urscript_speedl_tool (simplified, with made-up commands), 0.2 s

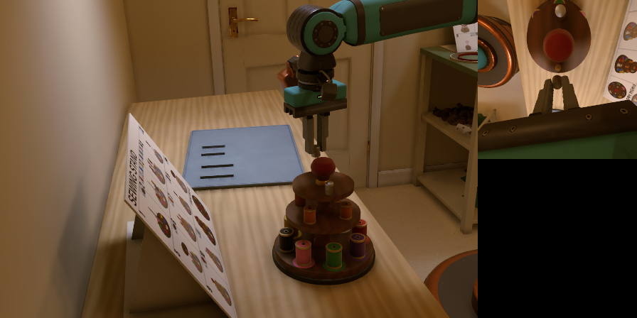R 127 387 960, 0 100 1, -93 1 -38, 16. Camera 601, -2 39 92, 100 6 0

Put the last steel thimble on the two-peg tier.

speedl(in_tool([0.022, 0.005, 0.012, 0.00, 0.00, 0.00]), a=5)
rq_move(228)
